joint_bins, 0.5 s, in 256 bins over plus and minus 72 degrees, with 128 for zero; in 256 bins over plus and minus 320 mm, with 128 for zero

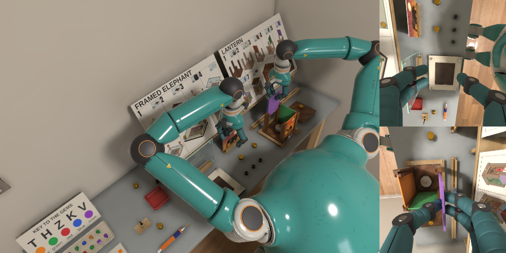R joints -18 127 71 113 -62 91 -133, 422 -268 197, 8 -1 -100, 99 11 8, 0, tips 0 -7 144, 12 8 146, -12 8 146. L joints 145 58 -71 118 -54 95 -79, 342 49 236, 1 -1 -100, -100 -10 -1, 45, tips 0 31 145, 12 -31 146, -12 -31 147. Torso joints 352. Base. Camera -117 454 975, 60 -32 -73, -58 -81 -12

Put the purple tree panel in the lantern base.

120 127 118 138 118 111 131 0 128 128 128 128 128 128 128 128 128 128 128 128 128 128 128 128 92 128 128 128 128 128 128 128 128 128 128 128 128 128
